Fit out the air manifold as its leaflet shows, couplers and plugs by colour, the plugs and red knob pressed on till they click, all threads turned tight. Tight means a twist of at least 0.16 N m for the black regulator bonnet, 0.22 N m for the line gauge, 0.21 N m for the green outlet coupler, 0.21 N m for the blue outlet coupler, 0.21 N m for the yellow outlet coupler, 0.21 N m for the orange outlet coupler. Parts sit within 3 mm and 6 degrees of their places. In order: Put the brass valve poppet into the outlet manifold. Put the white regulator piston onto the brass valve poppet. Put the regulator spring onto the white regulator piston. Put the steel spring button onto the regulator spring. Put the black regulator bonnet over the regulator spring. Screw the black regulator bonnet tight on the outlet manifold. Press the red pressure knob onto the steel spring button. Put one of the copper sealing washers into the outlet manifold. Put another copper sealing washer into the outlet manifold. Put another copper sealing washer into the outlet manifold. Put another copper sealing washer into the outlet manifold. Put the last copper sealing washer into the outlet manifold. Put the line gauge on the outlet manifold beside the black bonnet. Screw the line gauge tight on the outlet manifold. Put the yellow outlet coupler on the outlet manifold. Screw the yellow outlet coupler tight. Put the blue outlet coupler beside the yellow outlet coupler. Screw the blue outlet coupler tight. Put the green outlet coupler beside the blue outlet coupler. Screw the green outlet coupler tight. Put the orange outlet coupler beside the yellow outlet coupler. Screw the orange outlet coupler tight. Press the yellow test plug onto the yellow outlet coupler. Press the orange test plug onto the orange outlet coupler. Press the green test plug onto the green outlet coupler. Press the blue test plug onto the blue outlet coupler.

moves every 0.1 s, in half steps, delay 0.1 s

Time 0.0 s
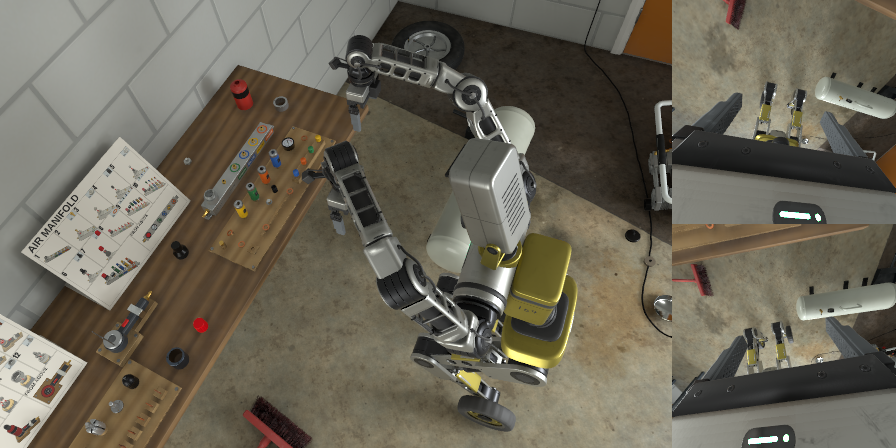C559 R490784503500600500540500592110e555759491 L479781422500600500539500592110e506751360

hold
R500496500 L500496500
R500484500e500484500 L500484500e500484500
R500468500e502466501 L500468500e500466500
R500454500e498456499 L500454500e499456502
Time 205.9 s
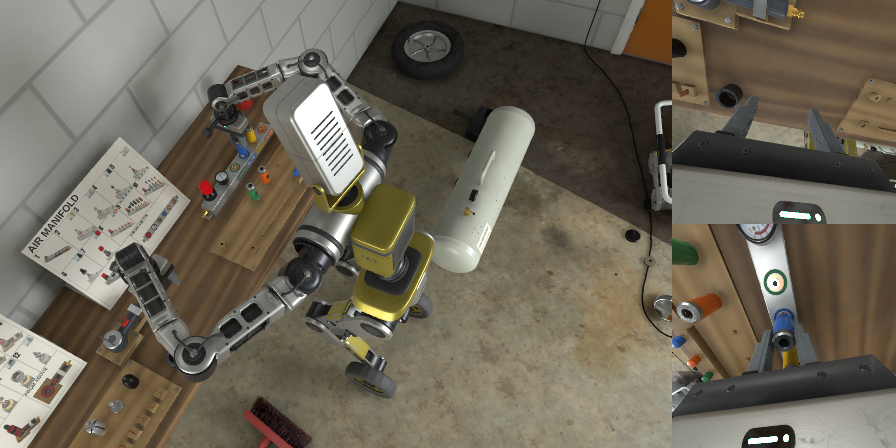C559 R385836527500600500412500548028e455776543 L351822392500600500546500589069e393778334

hold
R500500500500504500510
hold
hold
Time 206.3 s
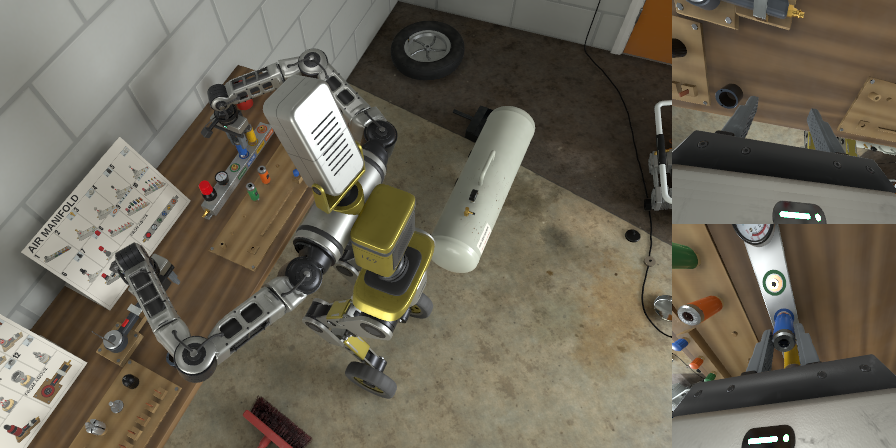C559 R385836526500600500413500549038e455776543 L351822392500600500546500589069e393778334

hold
R500500500
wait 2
R500482500500466500500
R501464498500430500504
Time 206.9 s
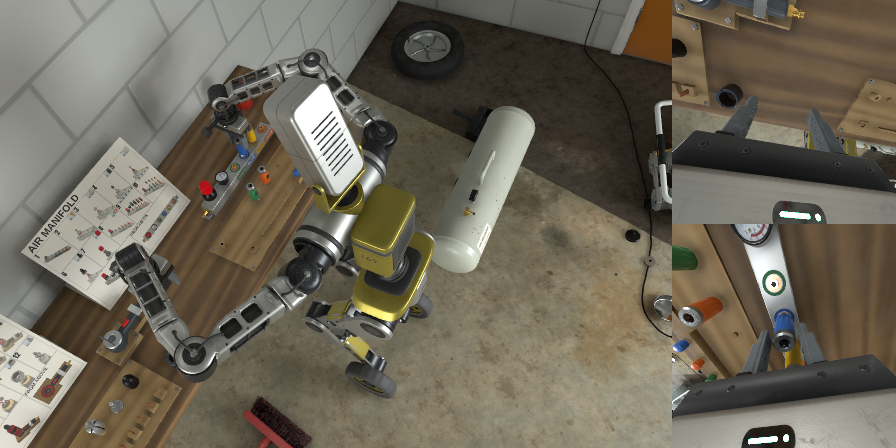C559 R385836526500600500412500547038e455776543 L351822392500600500546500589069e393778334

R502452492500408500500e500482496
R504454480500396500500e501478494
R512466452500388500500
R521484427500386500500
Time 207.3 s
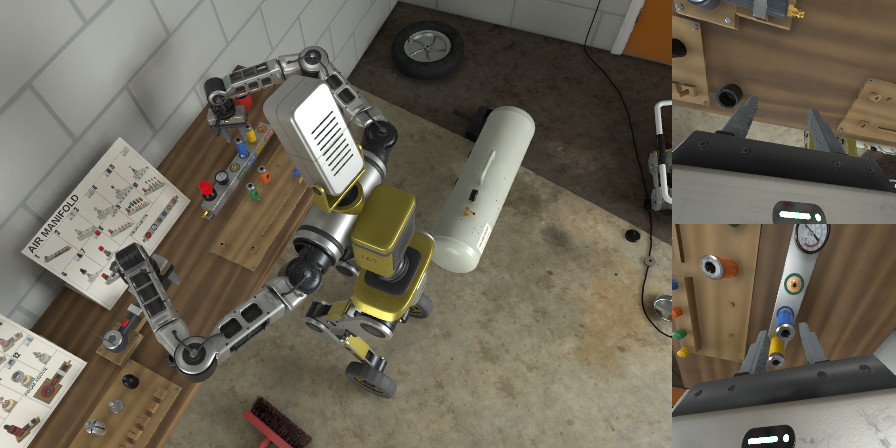C559 R386826523500600500402500478042e455772542 L351822392500600500546500589069e393778334

R525498416500388500500
R525508411500388500500
R524516413500388500500
R523520415498388499500
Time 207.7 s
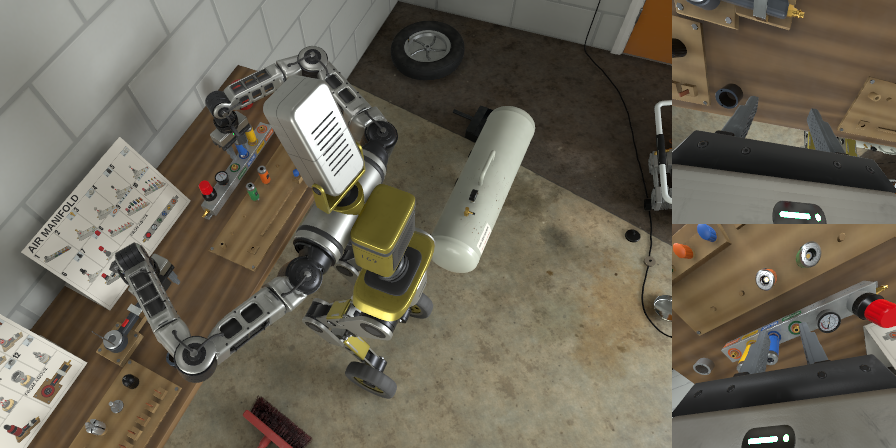C559 R391826505500600501453500412042e453773540 L351822392500600500546500589069e393778334

R522524421498388499500
R519526431500392500500
R513524450500412500500e481508485
R508520473500438500500
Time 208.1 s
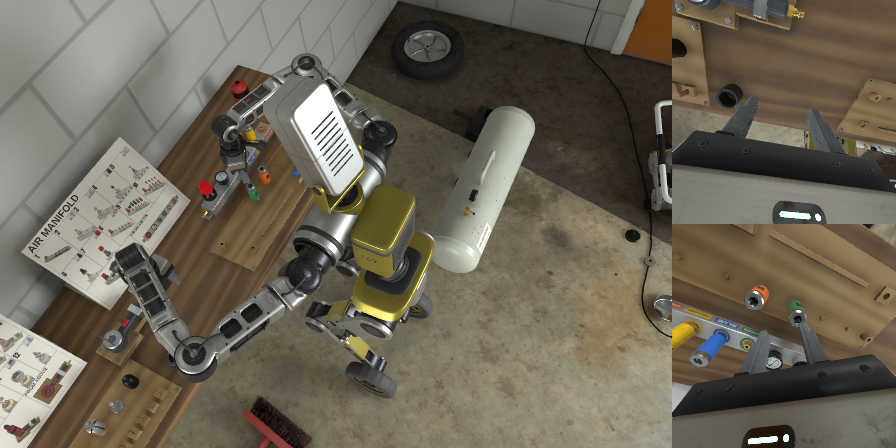C559 R395831488500600500532501405042e448776537 L351822392500600500546500589069e393778334

R504512488500466500500
hold
hold
hold
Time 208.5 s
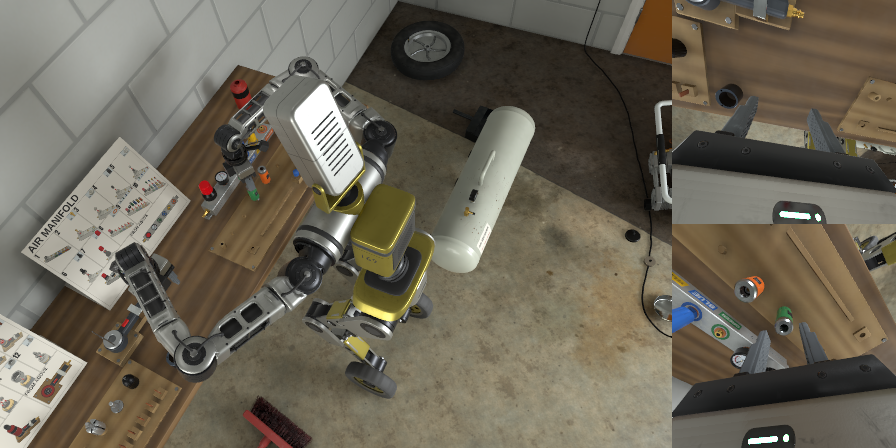C559 R396833486500600501552501414042e447777537 L351822392500600500546500589069e393778334

R500500500
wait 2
R500520500
R500540500
R499546502
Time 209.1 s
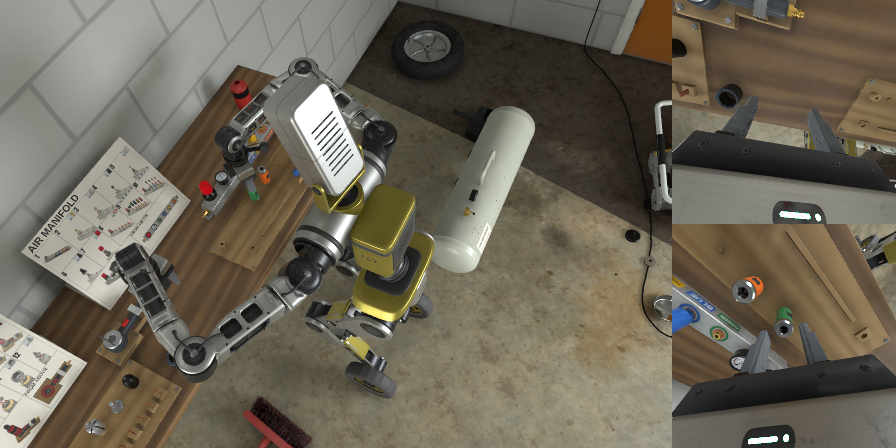C559 R396838486500600501551501414042e447779537 L351822392500600500546500589069e393778334

R499540502
R500524500
hold
hold
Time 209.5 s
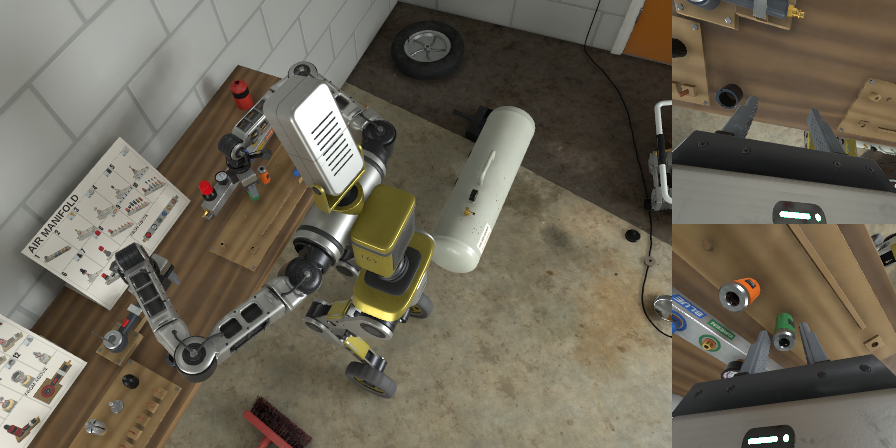C559 R396843486500600500551501414042e447782537 L351822392500600500546500589069e393778334

R500500500500500500460
R500500500500500500460
R500500500500500500470
hold
